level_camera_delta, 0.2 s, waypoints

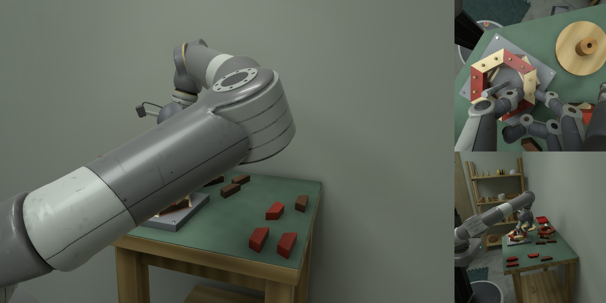R -147 268 809, -26 96 -4, -18 -1 98, 18, tips 0 -24 175, 30 126 155, 0 18 178, -30 -25 119. Camera 336, 0 25 97, 100 -1 0

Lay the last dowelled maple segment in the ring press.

R500504500500500500485t500510496i500500501m500487495r500500500
